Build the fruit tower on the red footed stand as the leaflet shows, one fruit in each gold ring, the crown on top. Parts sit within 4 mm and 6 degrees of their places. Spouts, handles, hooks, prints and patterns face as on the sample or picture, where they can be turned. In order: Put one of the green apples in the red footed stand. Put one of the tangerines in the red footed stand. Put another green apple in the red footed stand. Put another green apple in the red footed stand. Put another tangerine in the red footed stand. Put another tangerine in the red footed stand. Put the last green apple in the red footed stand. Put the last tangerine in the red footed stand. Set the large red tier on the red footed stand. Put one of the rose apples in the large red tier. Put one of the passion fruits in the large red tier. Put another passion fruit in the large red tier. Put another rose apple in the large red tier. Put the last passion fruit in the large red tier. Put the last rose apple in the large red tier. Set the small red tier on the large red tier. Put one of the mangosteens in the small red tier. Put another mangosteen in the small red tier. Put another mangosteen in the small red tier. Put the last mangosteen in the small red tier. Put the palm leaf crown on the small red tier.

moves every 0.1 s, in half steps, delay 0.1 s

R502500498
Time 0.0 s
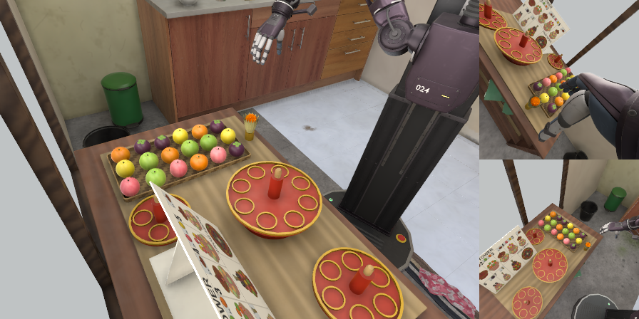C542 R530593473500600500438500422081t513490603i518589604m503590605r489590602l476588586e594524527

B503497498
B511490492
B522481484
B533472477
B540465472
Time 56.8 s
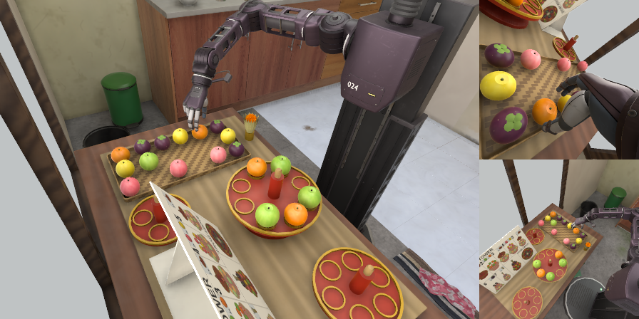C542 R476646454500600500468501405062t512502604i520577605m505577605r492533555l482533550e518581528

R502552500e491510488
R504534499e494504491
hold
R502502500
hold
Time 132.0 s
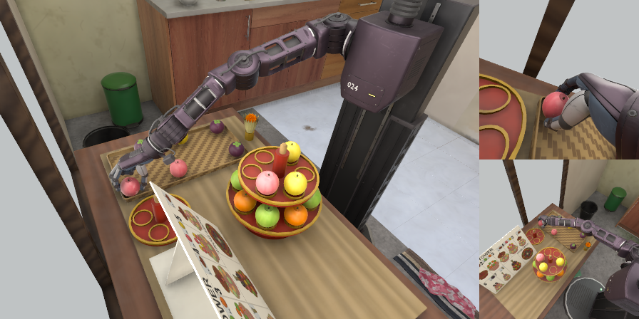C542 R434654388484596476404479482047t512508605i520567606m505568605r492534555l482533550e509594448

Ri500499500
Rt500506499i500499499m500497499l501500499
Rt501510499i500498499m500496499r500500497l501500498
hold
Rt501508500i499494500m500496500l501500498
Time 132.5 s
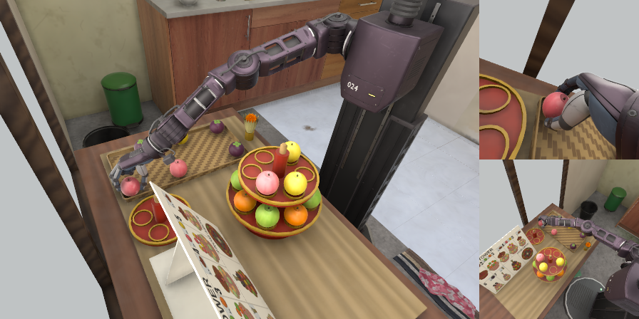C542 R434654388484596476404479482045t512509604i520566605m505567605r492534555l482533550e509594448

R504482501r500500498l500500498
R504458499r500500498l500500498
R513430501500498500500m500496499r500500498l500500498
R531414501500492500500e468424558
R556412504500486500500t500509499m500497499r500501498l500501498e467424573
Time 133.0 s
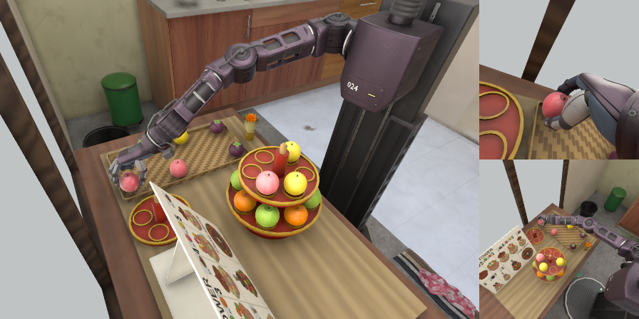C542 R435648388484596476404479481044t513509604i520565606m505566605r492534551l482533546e506589452

R579422503500480500500e475430579
R595432503500474500500
R603442503500470500500
R607448502500468498500
R607454502500466498500
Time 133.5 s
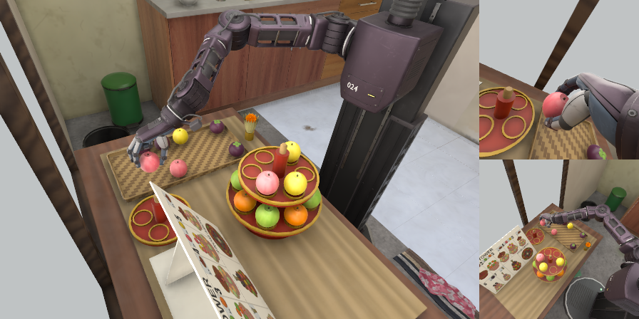C542 R453630389487596474409478465044t512509604i520565606m505566605r492535549l482534545e501573470

R607456502500466498500
R609458502500464500500e502472545
R612460503502464500500e504466536
R613460503502462500500
R611464502502464498500
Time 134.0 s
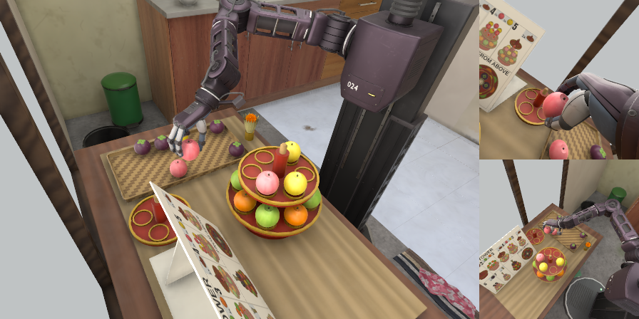C542 R479619389495596471422478441044t512509604i520565606m505566605r492535549l482534544e501566482

R611464502500464498500
R611466502500468498500
R613468503500470500500e505476503
R615474501502472500500
R613480501502476500500
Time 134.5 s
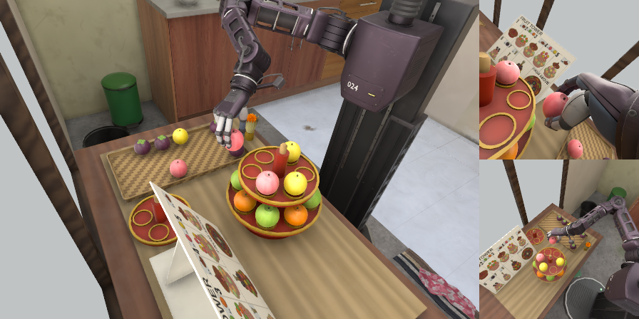C542 R506610390504596471442478422044t512509604i520565606m505566605r492535549l482534544e502561486

R590500500500482498500
R551530501
R518540500
R504528499
hold
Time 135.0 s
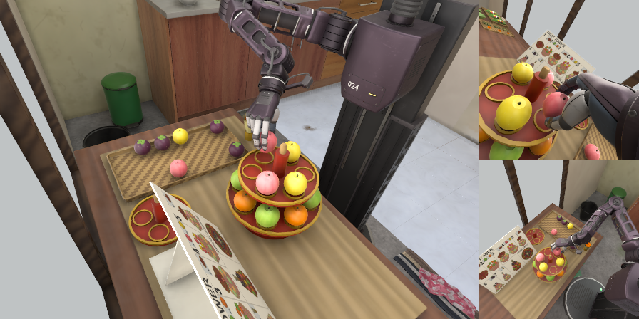C542 R523613391508596472452479415044t512509604i520565606m505566605r492535549l482534544e501563483

hold
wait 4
R502500500
hold
hold
R502510500502500502500
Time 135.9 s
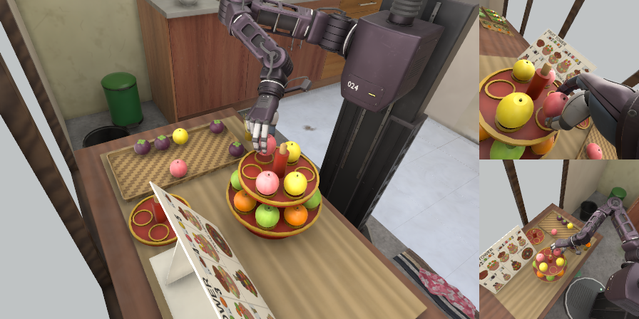C542 R523614390508596472452479415044t512509604i520565606m505566605r492535549l482534544e501563482

R502518502
R502522500
R502520500t502508500r499501499l500501499
hold
R504504499
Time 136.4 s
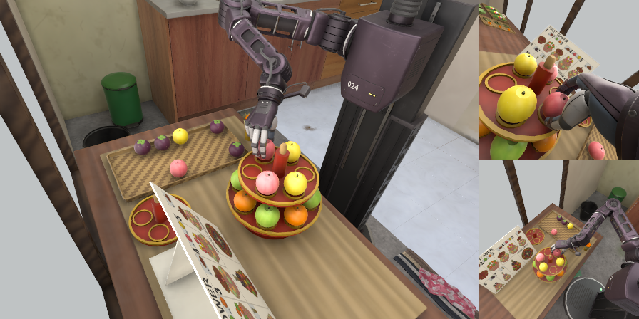C542 R523618391508596472452479415044t513509604i520565606m505566605r492535549l482534544e501566482

R504500499
hold
Rt500509499
Rt500504500i500498500m500498500
Rt500499500i500499500m500499500
Rt500498500i500502500m500502500
Rt500496500i500504500m500504500
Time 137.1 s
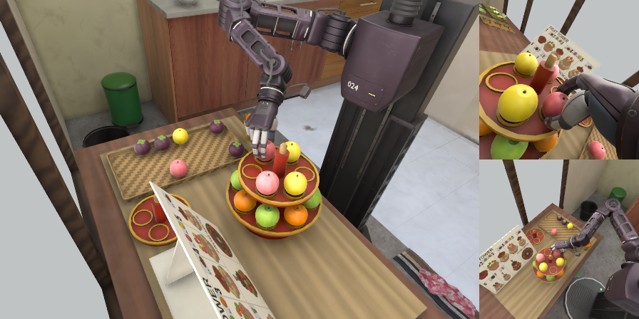C542 R524619391508596472452479415045t513508605i520565606m505566605r491536548l482535544e501566481

Rt500493500i500511499m500509500r500500501l500500501
Rt500495500m500507500r500499504l500498502
Rt500498500i500506500l501498503
Ri500501500r500500503l500499502
R501486504t499501500r500500503e503484505
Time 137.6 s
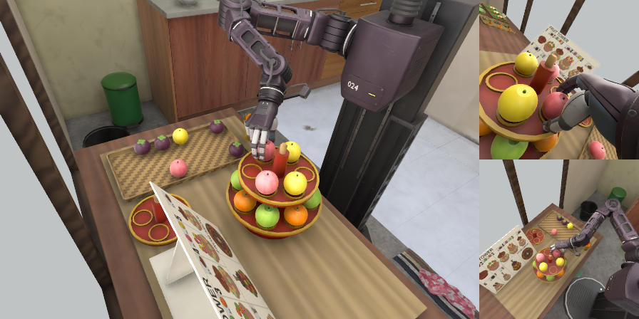C542 R523619391508596472452479415060t513502605i520576605m505575605r491535551l482533546e501566481

R498462511r500500502l500500501
R487450525
R468456542502498502500t500501500r500500501l501500501
R445478557506496501500r500500501l501500501
R429502565509494502500l500500501
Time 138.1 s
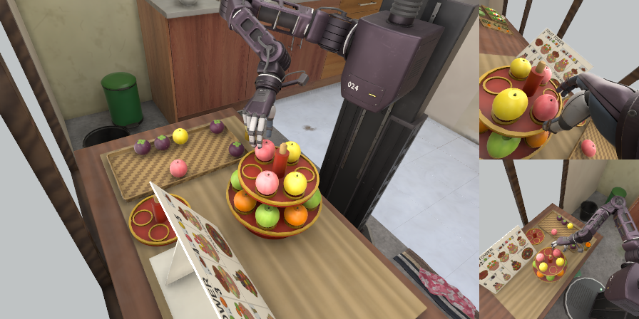C542 R520611395507596473452480415059t512503605i520575605m505575605r491535554l482533547e502561489

R423522567509492502500l500500501e519510582
R419532568511490504500r500499501l500500501e520510569
R420534565511490504500l501500501e519508557
R420536565512490506500l501500501e518520551
R420538565513490505500e514530544
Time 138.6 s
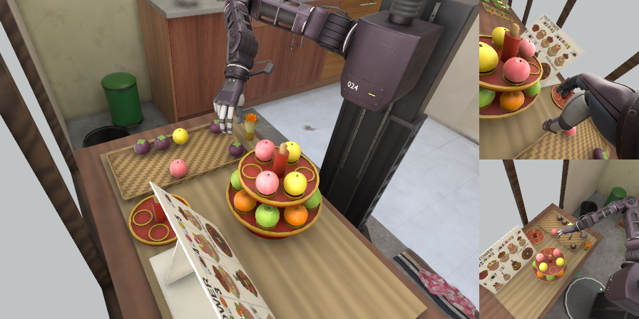C542 R501616412507598481458486410058t513504605i520575605m505575605r491534555l482533549e507563507

R419538568514488507500l500500501
R420540565514488507500
R422542565512488508500
R422542563512488506500
R422542565512490506500
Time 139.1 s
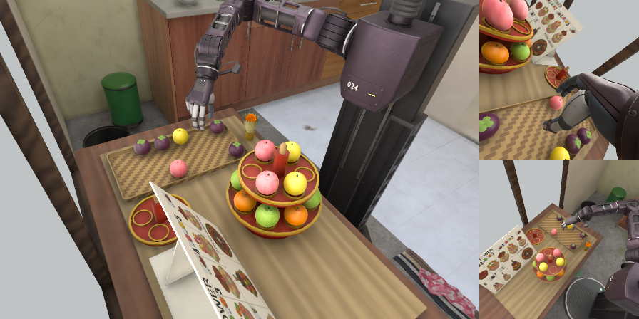C542 R481626429504600491467493406058t513504605i520575605m505575605r491534555l482533550e509569515

R424544562510490506500
R428548561510492506500
R440552551508492506500
R462552531e492516483
R481542515e493510487
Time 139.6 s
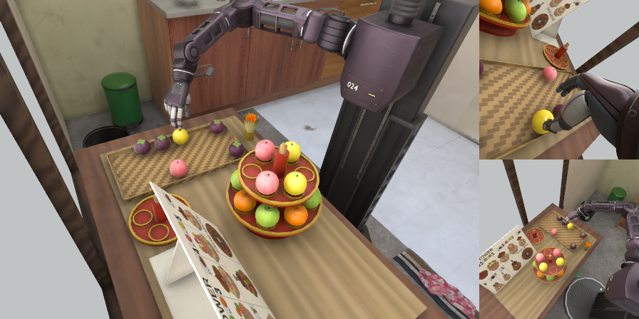C542 R462639445501600500475500403058t513504605i520575605m505575605r491534555l482533550e508575514

hold
R502506502
hold
hold
R502498498
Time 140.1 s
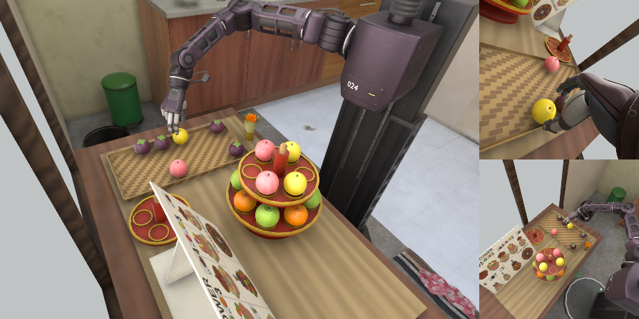C542 R460643446500600500475500403058t513504605i520575605m505575605r491534555l482533550e508575513

hold
R502510498
R502532500
R502550500
R502558500
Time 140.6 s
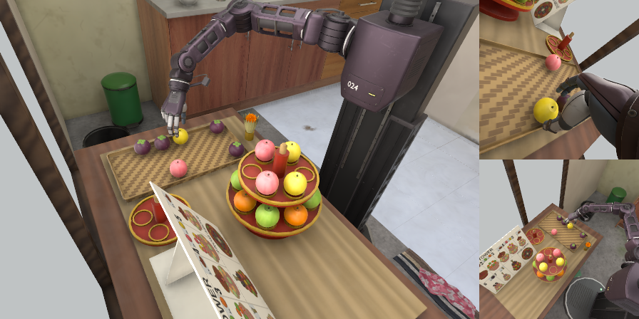C542 R460647446500600500475500403058t513504605i520575605m505575605r491534555l482533550e508576512

R503544497
R504522499
hold
hold
R502498500
Rt500505500i500495500m500495500
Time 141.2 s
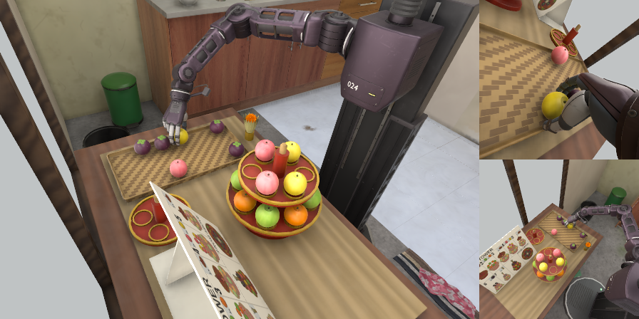C542 R460654446500600500475500403058t513504605i520575605m505575605r491534555l482533550e507580510

hold
Rm500495500
Rt500504500i500495500m500495500
Rt500504500i500495500m500495500
Rt500504500i500495500m500495500
Rt500501500i500499500m500499500
Rt500506500i500499500m500498500r500500499l500500499
Rt500508499i500498499m500498499r500500497l501500498
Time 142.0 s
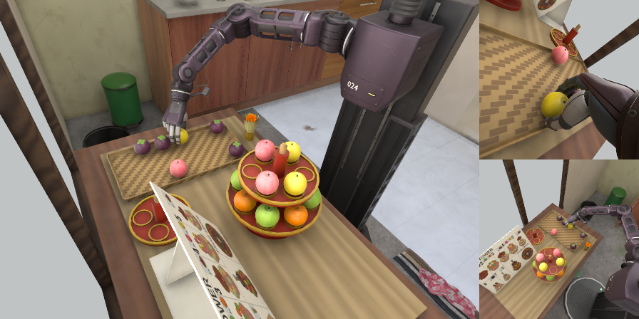C542 R460654446500600500475500403046t513509605i520567605m505567605r491534555l482533550e507580510

Rt500509499i500497499m500497499
R502494500i499496499m500496499l501500498
R502472500i499495500m500495499r500500498l500500498
R505446497r500500498
R515422484500506500500r500500498l500500498
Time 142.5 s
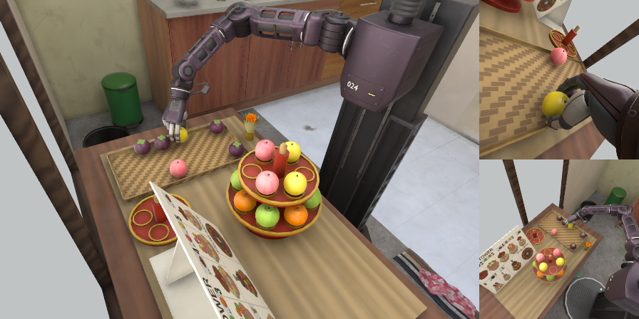C542 R460651446500600500475500403043t512511604i520567605m505567605r491534552l482533547e507580510

R528412469502512500500
R542418450502518500500r500501498l501501498
R555428434500522500500
R562440422500526500500
R566446419500530500500
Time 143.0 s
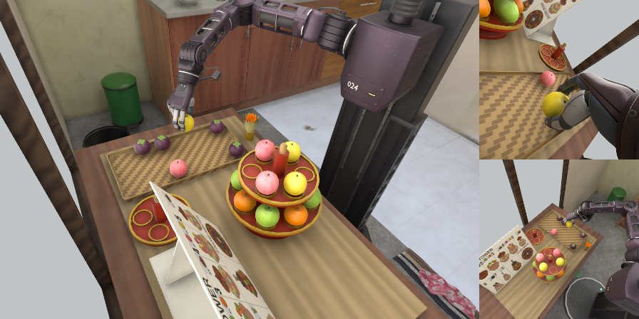C542 R469633436500600501463500407043t512511604i520566605m505566605r492534550l482534544e508571513

R565452418500534498500t501508500i500497500r500501499l500501499
R567454417498536498500e484464446
R569456415498536498500e483462432
R571458414498536500500e484462420
R569460415500536500500e487462407
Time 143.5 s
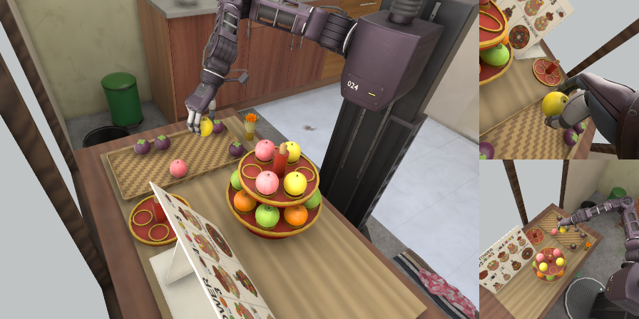C542 R485621415500600500439500421043t513511605i520567605m505566605r492535549l482535544e505563502

R569460415500536500500e493460397
R569462415500536498500e502456391
R571466414500534498500e514452382
R571468414500530500500e524452380
R573470414500528500500e540444378
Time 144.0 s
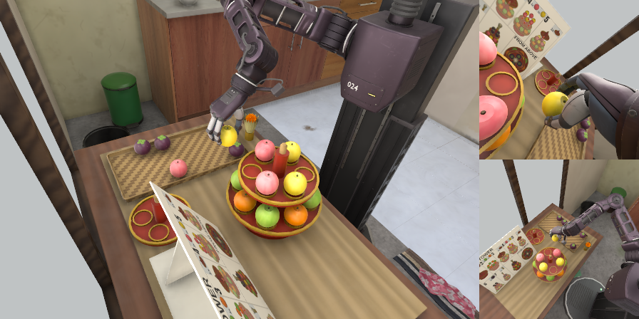C542 R501612395501600501418501442043t513511605i520567605m505566605r492535549l482535544e504553475

R573476416500524500500e559434380
R566486421498520500500e566444391
R543514447498512500500e541480425
R521538477
R503536497
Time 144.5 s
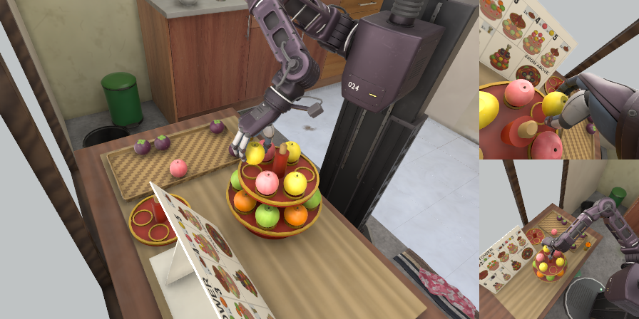C542 R515612377500600500410500456043t513511605i520567605m505566605r492535549l482535544e516542447

R500516502
hold
hold
hold
hold
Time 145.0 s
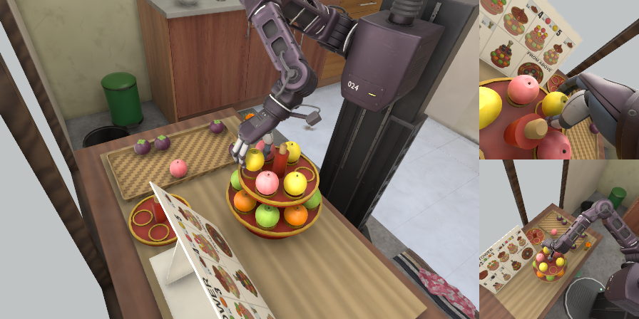C542 R515614377501600500410501456043t513511605i520567605m505566605r492535549l482535544e515543447

R502508502500500502500
R505516503
R505522503
R504520501
R502514500
hold
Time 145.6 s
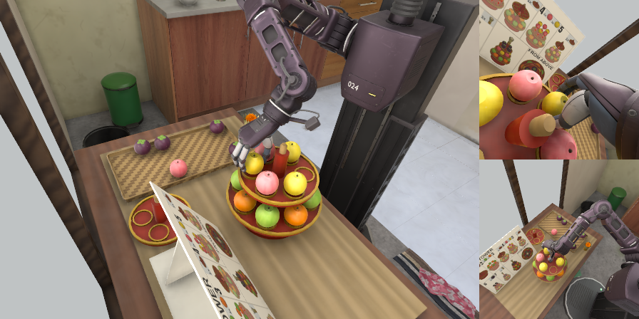C542 R515618378500600500410500456043t513511605i520567605m505566605r492535549l482535544e515545446

Rt499507499
hold
hold
Rt500504500i500498500m500498500
Rt501500500i500501500m500499500
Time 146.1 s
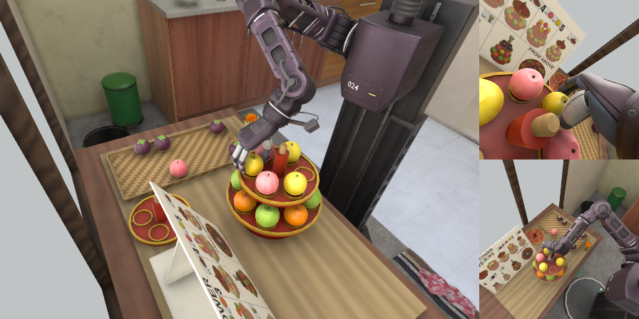C542 R515619377500600500410500456043t512511605i520566605m505566605r492535549l482535544e515545446

Rt501498500i500502500m500502500
Rt501496500i500505500m500504500
Rt500493500i500508500m500508500r500500502l500500501
Rt500494500i500506500r500499504l500498502
Rt500497500l500498505
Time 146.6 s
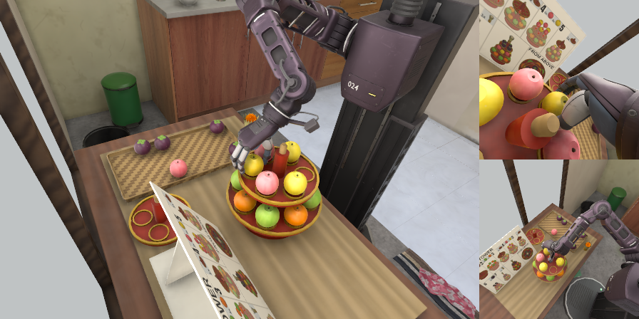C542 R515619377500600500410500456052t513507605i520571606m505570605r492535549l482535544e515545446

Rr500500503
R504484499r500500502
R504460499r500500502
R494438508500496502500l500500502
R474428520500486502500r500500501e494464555
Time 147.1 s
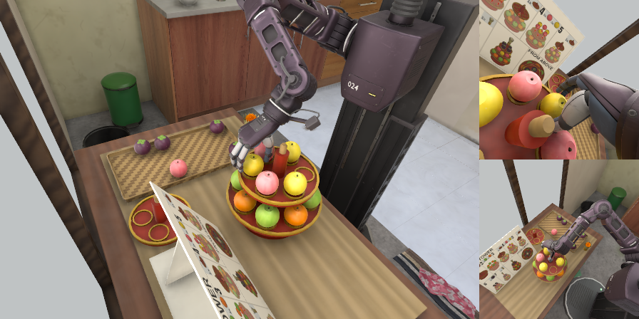C542 R515616377500600500410500456058t513504605i520574605m505575605r492534554l482533549e515544446

R452446533498474502500r500500501e480480576
R436480543498466502500e468504587
R431510546498462502500e463524588
R434524544498460502500e466534584
R441528540498460502500
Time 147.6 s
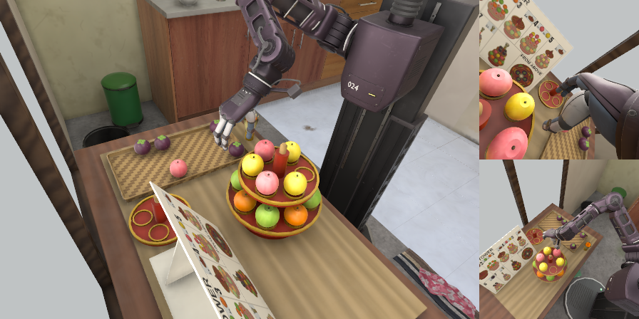C542 R503607385498600499422498438058t513504605i520575605m505575605r492534555l482533550e510541464

R446528535498460502500e473550572
R448528534498460502500e476554567
R448530534497460503500
R450532534497458503500
R450534534498458502500
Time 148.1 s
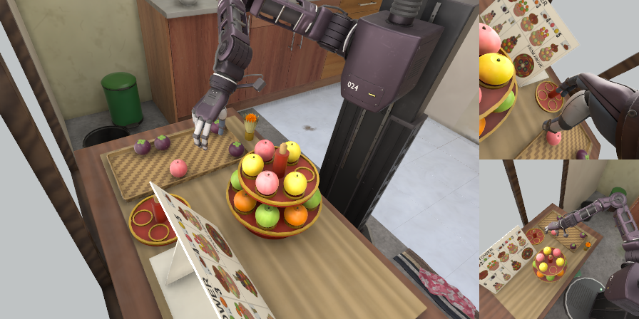C542 R489614394498600496447496415058t513504605i520575605m505575605r492534555l482533550e504553481

R450534532498460500500
R450536532496460501500
R448540532497460503500
R446546533498460502500
R448556532498460502500
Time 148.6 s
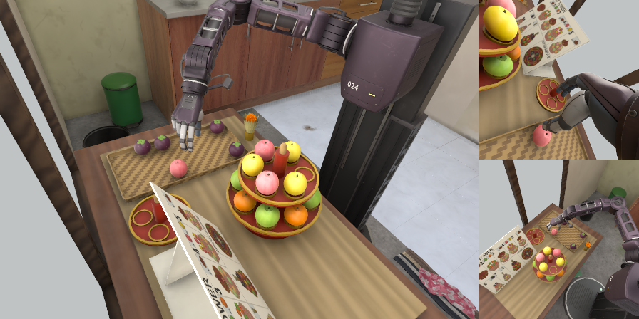C542 R476623402499600493479493403058t513504605i520575605m505575605r492534555l482533550e502564489

R450568532496458501500
R459572526496466501500
R476568512498478502500
R492550502498488502500
R502526498
